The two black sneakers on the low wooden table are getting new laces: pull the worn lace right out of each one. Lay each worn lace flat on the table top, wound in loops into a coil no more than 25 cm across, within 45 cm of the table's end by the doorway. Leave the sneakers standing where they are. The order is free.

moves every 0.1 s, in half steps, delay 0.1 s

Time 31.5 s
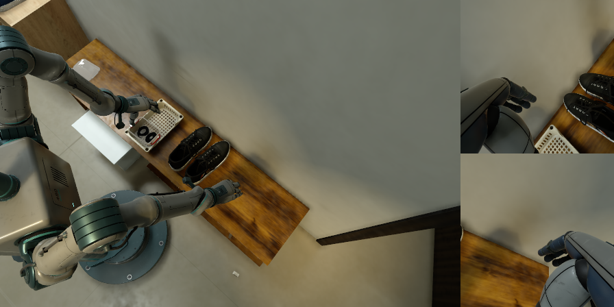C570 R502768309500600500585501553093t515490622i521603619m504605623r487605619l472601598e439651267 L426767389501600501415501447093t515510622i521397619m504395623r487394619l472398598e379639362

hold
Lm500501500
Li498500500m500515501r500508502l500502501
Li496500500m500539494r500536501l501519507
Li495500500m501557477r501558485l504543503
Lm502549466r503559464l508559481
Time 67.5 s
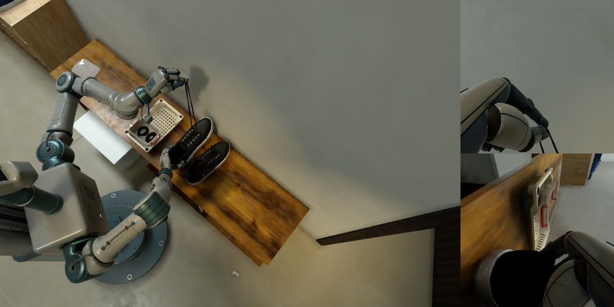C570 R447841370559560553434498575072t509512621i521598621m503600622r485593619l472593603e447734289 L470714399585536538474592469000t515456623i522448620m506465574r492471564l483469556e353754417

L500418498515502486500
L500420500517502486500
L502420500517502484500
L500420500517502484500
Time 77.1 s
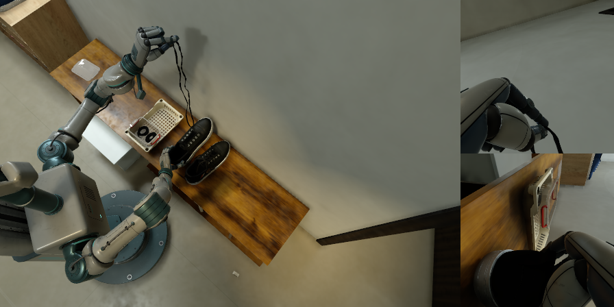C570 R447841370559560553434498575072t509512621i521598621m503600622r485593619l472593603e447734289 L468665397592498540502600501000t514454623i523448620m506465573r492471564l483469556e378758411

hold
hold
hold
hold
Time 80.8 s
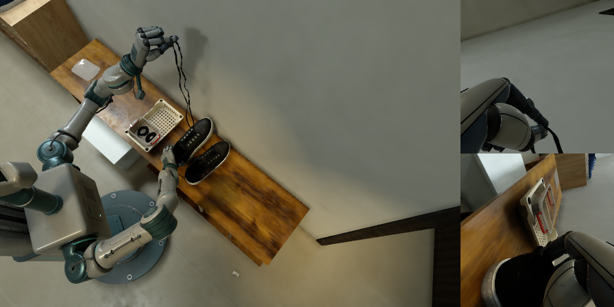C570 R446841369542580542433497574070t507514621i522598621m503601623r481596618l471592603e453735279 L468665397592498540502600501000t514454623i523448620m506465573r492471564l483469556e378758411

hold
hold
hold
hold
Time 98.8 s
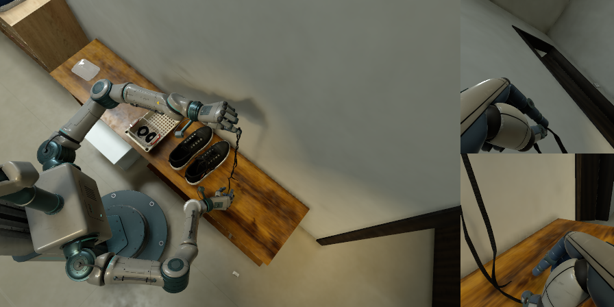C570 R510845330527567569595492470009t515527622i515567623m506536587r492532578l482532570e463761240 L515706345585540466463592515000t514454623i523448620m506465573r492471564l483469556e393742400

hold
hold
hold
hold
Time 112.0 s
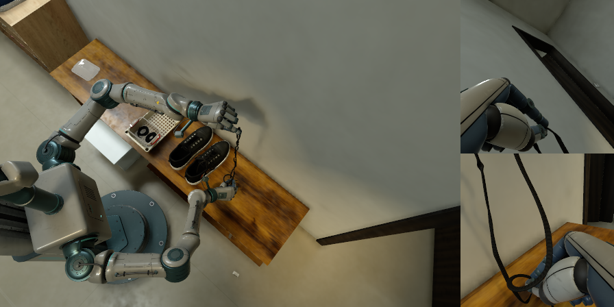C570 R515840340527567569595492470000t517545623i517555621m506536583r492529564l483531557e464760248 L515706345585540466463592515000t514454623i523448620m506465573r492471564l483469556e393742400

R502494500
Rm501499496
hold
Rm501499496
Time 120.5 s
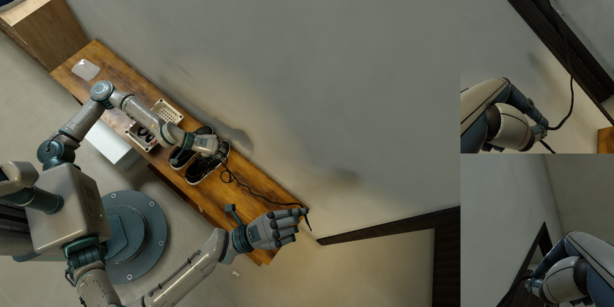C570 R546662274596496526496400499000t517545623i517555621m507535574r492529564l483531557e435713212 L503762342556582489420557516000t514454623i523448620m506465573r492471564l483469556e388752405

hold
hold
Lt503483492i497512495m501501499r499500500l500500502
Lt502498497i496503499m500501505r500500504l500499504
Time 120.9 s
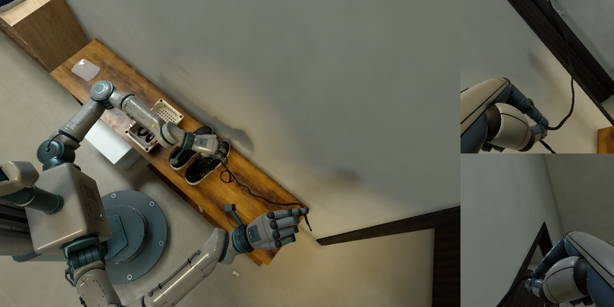C570 R546661274596496526496400499000t517545623i517555621m507535574r492529564l483531557e435713212 L503762342556582489420557516000t514454623i523448620m506465573r492471564l483469556e388752405

Lt502515499i496490502m500500510r500499507l500499510
Lt502519500i497483503m500499508l500500509
Lt501518500i497482503m500498506r500500506
Lt500510500i497491501m500498506r499500505l500500503
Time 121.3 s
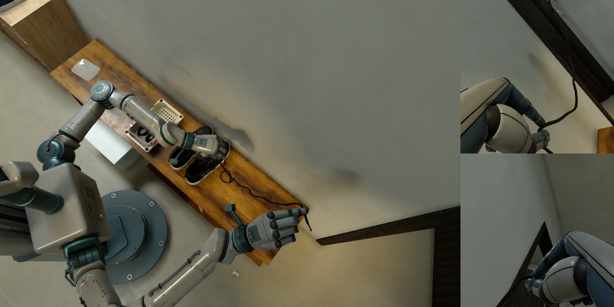C570 R546661274596496526496400499000t517545623i517555621m507535574r492529564l483531557e435713212 L503762342556582489420557516000t515466622i518439622m506465581r492470572l483468564e388752405

Lt500503500m500499505r499499503l500499502
Lr499499502l500499502
Lr500499502l500499502
Ll500500502
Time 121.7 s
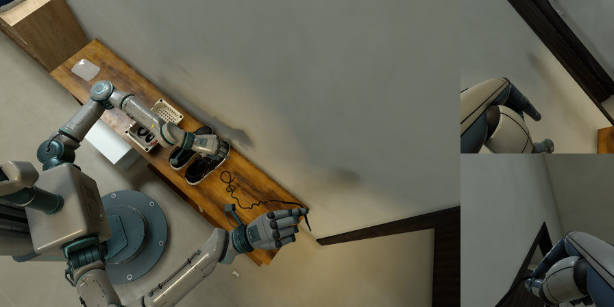C570 R546661274596496526496400499000t517545623i517555621m507535574r492529564l483531557e435713212 L503762342556582489420557516013t515475622i515430623m506464587r491469577l482468568e388752405

Ll500500502
hold
Ll500500501
L498500500l500500501
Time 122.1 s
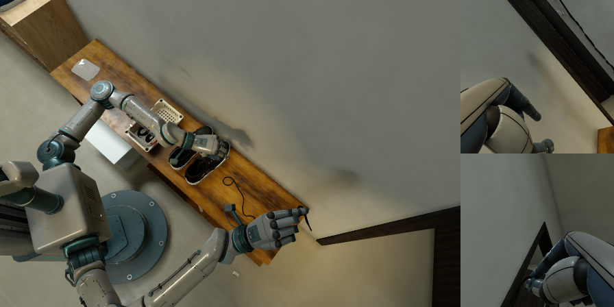C570 R546661274596496526496400499000t517545623i517555621m507535574r492529564l483531557e435713212 L503762342556582489420557516013t515475622i515430623m506464587r491469578l482468570e388752405

L498500502
L497502503
L488504509500496500500
L476510520500494502500
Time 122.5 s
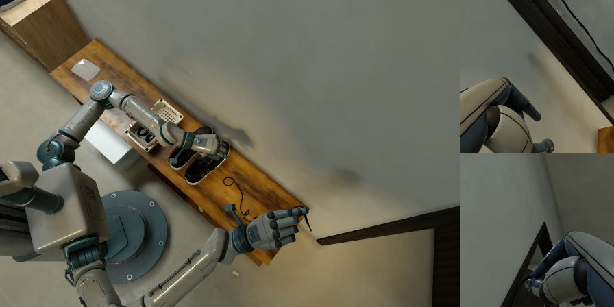C570 R546661274596496526496400499000t517545623i517555621m507535574r492529564l483531557e435713212 L502762343556582489420557516013t515475622i515430623m506464587r491469579l482468570e388752405

L459516536500492502500
L444522550501488504500
L433526558501486506500
L429528559499486506500e424512527
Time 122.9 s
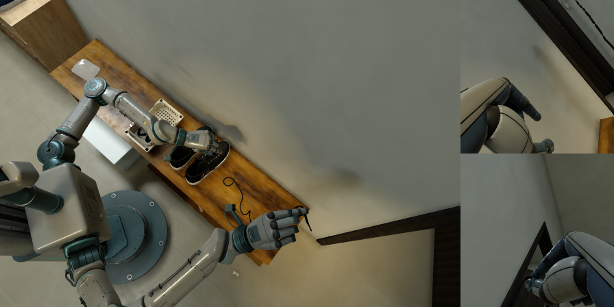C570 R546662274596496526496400499000t517545623i517555621m507535574r492529564l483531557e435713212 L496765349556582492418557511013t515475622i515430623m506464587r491469579l482468570e379754410

L428530562499486506500e417516525
L426530564501484506500
L430528561501484506500
L435528556499486506500
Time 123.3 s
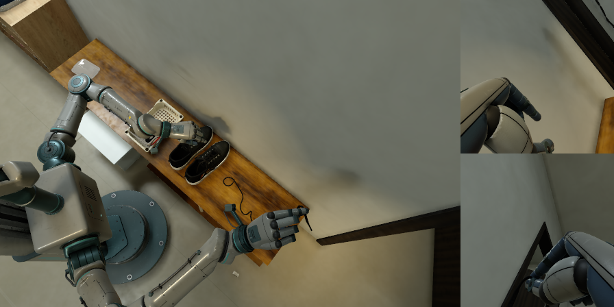C570 R546661274596496526496400499000t517545623i517555621m507535574r492529564l483531557e435713212 L478772364553585499415553501013t515475622i515430623m506464587r491469579l482468570e361756416

L447522545499490504500
L462516531501492504500
L480510519
L492504508500498502500
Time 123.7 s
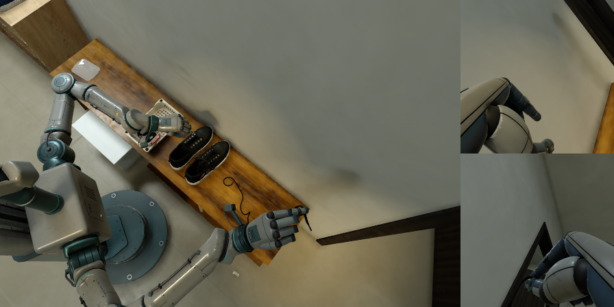C570 R546661274596496526496400499000t517545623i517555621m507535574r492529564l483531557e435713212 L466777374551586504414551494013t515475622i515430623m506464587r491469579l482468570e346757417

hold
hold
hold
hold
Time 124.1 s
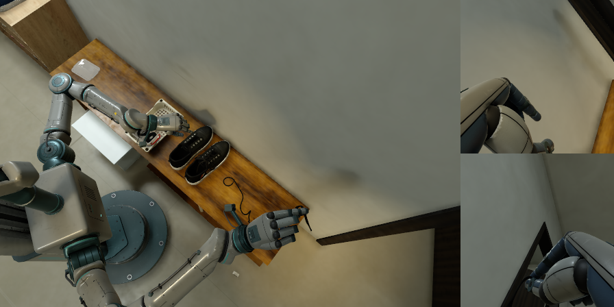C570 R546661274596496526496400499000t517545623i517555621m507535574r492529564l483531557e435713212 L465777375550586504414550493013t515475622i515430623m506464587r491469579l482468570e345757417

hold
hold
hold
hold
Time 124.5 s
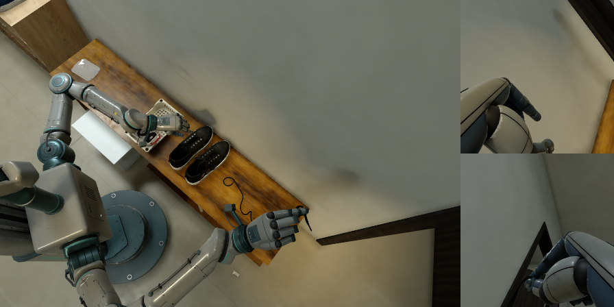C570 R546661274596496526496400499000t517545623i517555621m507535574r492529564l483531557e435713212 L465777375550586504414550493013t515475622i515430623m506464587r491469579l482468570e345757417

R500496500 L500496500
R500490500e502492498 L500490500e500492500
R500484500e502484498 L500484500e500484500
R500478498e502476498 L500478500e500476500
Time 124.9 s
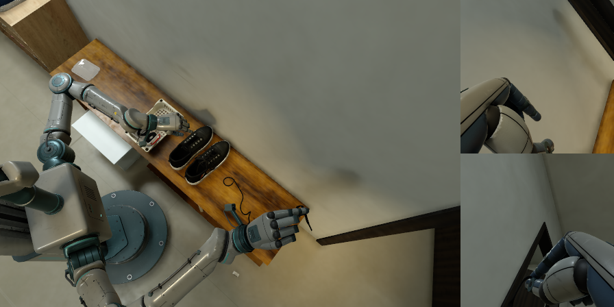C570 R546660274596496526496400499000t517545623i517555621m507535574r492529564l483531557e435713212 L465776375550586504414550493013t515475622i515430623m506464587r491469579l482468570e345756417

R500472500e500472500 L500470500e500470500
R500464500e500464500 L500464500e500464500
R500458500e500460502 L500458500e500460500
R500450500e500456502 L500452500e502458500
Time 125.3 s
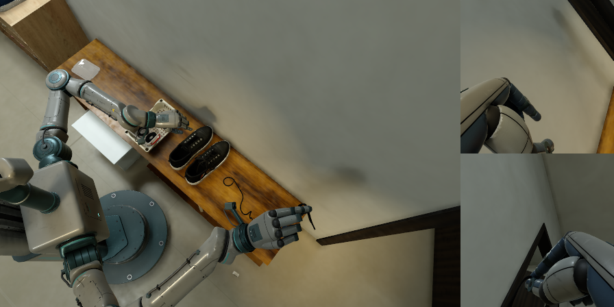C570 R546654274596496526496400499000t517545623i517555621m507535574r492529564l483531557e435706212 L465770375550586504414550493013t515475622i515430623m506464587r491469579l482468570e345750417

R500448500e499454504 L500448500e502456500
R500454500e498456502 L500454500e500456500
R500460500e500460500 L500460500e500458500
R500462500e500460498 L500462500e500460500
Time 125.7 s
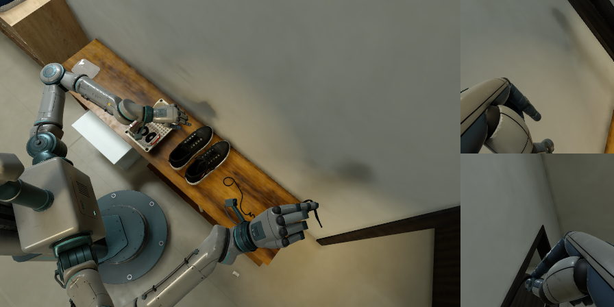C570 R546644274596496526497400499000t517545623i517555621m507535574r492529564l483531557e435696212 L465760375550586504414550493013t515475622i515430623m506464587r491469579l482468570e345740417

R500462500e500460498 L500460500e500460500
R500458500e500458500 L500458500e500458500
R500458500e500458500 L500458500e500458500
R500458500e500458500 L500458500e500458500
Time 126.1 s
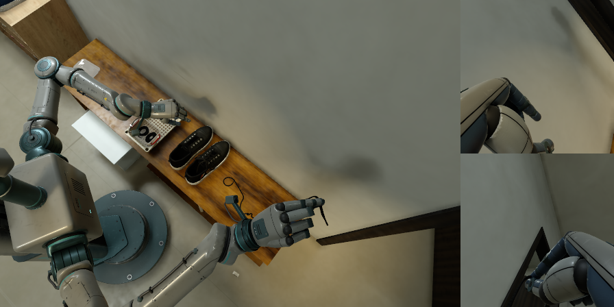C570 R546636274596496526496400499000t517545623i517555621m507535574r492529564l483531557e435687212 L465751375550586504414550493013t515475622i515430623m506464587r491469579l482468570e345731417

R500456500e500458500 L500456500e500458500
R500458500e500458500 L500458500e500458500
R500458500e500458500 L500458500e500458500
R500458500e500458500 L500458500e500458500
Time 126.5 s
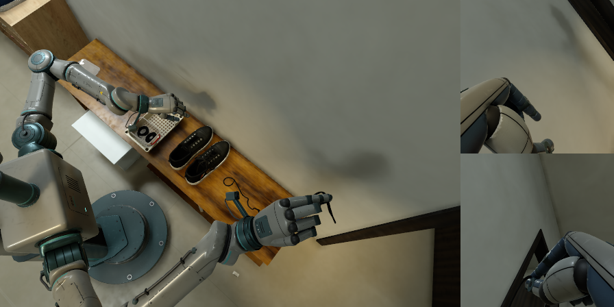C570 R546625274596496526497400499000t517545623i517555621m507535574r492529564l483531557e435678212 L465741375550586504414550493013t515475622i515430623m506464587r491469579l482468570e345722417

R500460500e500460500 L500460500e500458500
R500462500e500462500 L500462500e500460500
R500462500e500462500 L500462500e500462500
R500462500e500460500 L500462500e500462500
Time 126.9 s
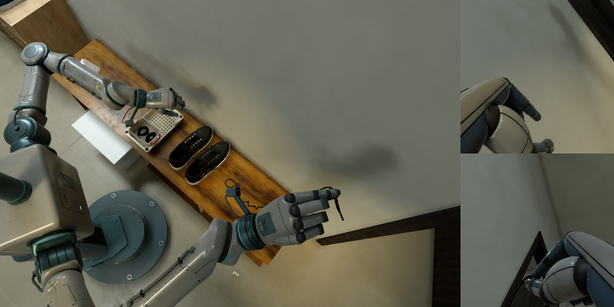C570 R546616273596496526497400499000t517545623i517555621m507535574r492529564l483531557e435669212 L465731375550586504414550493013t515475622i515430623m506464587r491469579l482468570e345713417

R500462500e500460500 L500462500e500462500
R500462500e500460500 L500462500e500460500
R500458500e500460500 L500458500e500460500
R500458500e500460500 L500458500e500460500
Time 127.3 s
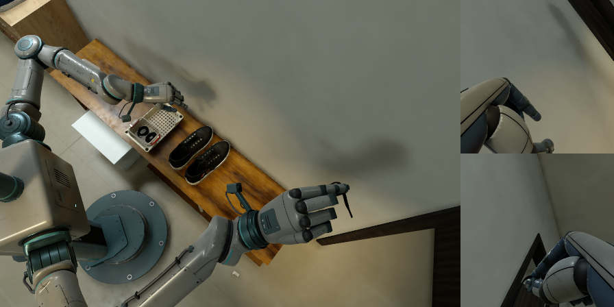C570 R546609274596496526497400499000t517545623i517555621m507535574r492529564l483531557e435660212 L465724375550586504414550493013t515475622i515430623m506464587r491469579l482468570e345704417

R500460500e500460500 L500462500e500460500
R500460500e500460500 L500460500e500460500
R500460500e500460498 L500460500e500460500
R500458500e500458500 L500456500e500458500
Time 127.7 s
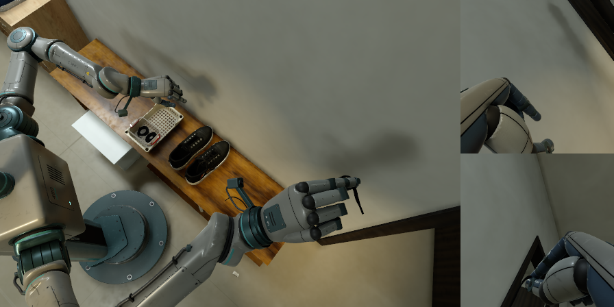C570 R546598274596496526497400499000t517545623i517555621m507535574r492529564l483531557e435652212 L465714375550586504414550493013t515475622i515430623m506464587r491469579l482468570e345695417

R500460500e500460500 L500460500e500458500
R500460500e500460500 L500462500e500460500
R500460500e500460500 L500460500e500460500
R500460500e500460500 L500460500e500460500
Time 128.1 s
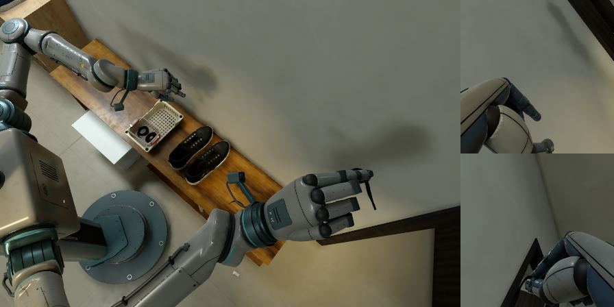C570 R546589273596496526496400499000t517545623i517555621m507535574r492529564l483531557e435643212 L465705375550586504414550493013t515475622i515430623m506464587r491469579l482468570e345686417

R500460500e500460500 L500460500e500460500
R500462500e500460500 L500460500e500460500
R500460500e500460500 L500460500e500460500
R500458500e500460500 L500460500e500460500
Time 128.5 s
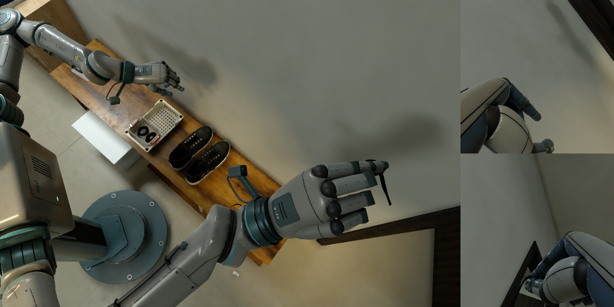C570 R546581273596496526497400499000t517545623i517555621m507535574r492529564l483531557e435634212 L465696375550586504414550493013t515475622i515430623m506464587r491469579l482468570e345677417

R500458500e500458500 L500458500e500460500
R498464500e500460498 L500462500e500460500
R498470500e501464496 L500468500e500462500
R500474500e501468496 L500474500e500466500
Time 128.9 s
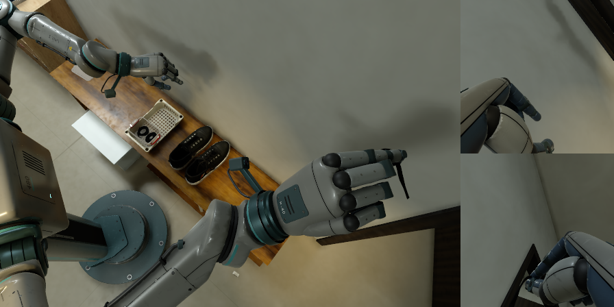C570 R546572274596496526496400499000t517545623i517555621m507535574r492529564l483531557e435625212 L465688375550586504414550493013t515475622i515430623m506464587r491469579l482468570e345669417

R502482500e502478498 L500482498e500476500
R502490500e500490500 L500490500e500488500
hold
hold
